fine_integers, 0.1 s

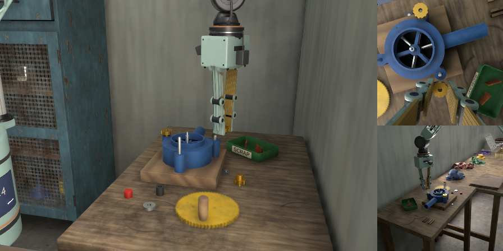R 765 165 129, 0 0 -100, 42 91 0, 28. Base. Camera 877 -734 407, -22 93 -30, 97 23 1
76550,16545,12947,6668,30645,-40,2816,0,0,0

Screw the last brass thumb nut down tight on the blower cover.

74888,17047,12938,1811,31389,-47,33,13,6,1
